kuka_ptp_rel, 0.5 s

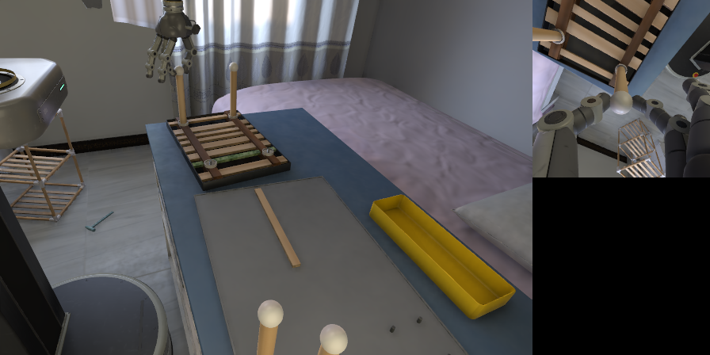R joints -12 51 57 95 -68 72 -153, 421 454 1022, 0 0 -100, -79 -62 0, 27, tips 0 -26 176, 30 94 177, 0 24 178, -30 94 176. Torso joints 853. Base. Camera 406 -676 1366, 25 78 -57, 96 -25 7

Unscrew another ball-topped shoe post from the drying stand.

PTP_REL {A1 -1.55, A2 -1.61, A3 -2.53, A4 -0.17, A5 3.01, A6 -1.47, A7 5.78}
GRIP(34.6)
SET_thumb({thumb_x 0.0, thumb_y -16.0, thumb_z 4.3})
SET_middle({middle_x 0.0, middle_y 21.1, middle_z 6.4})
SET_torso({t1 -1.2})
